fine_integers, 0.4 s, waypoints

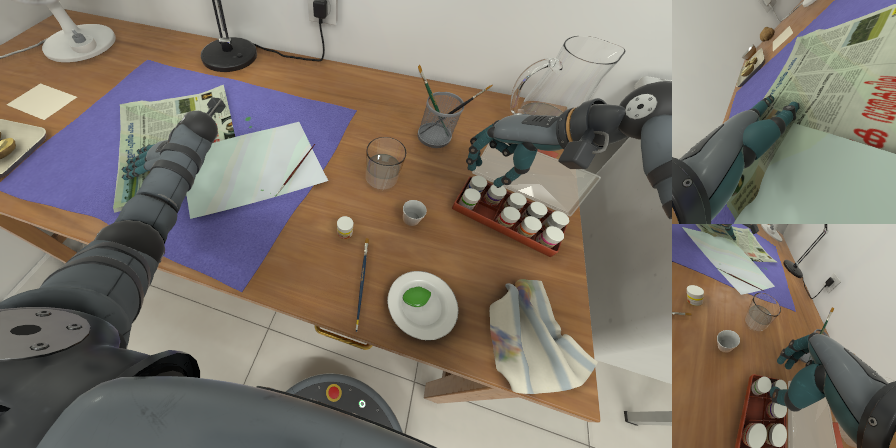R 557 -118 864, 0 7 -100, 53 84 6, 37, tips 15 21 124, 24 72 125, 6 72 125, -10 40 66, -21 39 59. L 449 528 725, -4 14 -99, 8 -99 -14, 49, tips 69 -87 87, 34 -146 93, 4 -155 100, -23 -147 95, -49 -124 82. Camera 119 22 1280, 50 17 -85, 32 -95 0
55675,-11821,86376,-8695,-29996,-1005,3665,1518,2079,12436,2427,7245,12535,615,7243,12484,-1022,4038,6574,-2126,3948,5899,44919,52815,72488,-29999,-1312,494,4911,6914,-8658,8741,3419,-14604,9320,438,-15534,9991,-2281,-14697,9484,-4915,-12415,8159

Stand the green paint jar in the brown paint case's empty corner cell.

55699,-11760,86368,-8699,-29997,-988,3668,1535,2087,12438,2474,7253,12536,618,7241,12480,-1036,4069,6505,-2090,3951,5917,45010,53766,72084,-30110,2153,430,5496,7270,-8188,8957,3431,-14647,9336,614,-15770,9497,-2309,-14824,9303,-4915,-12430,8173
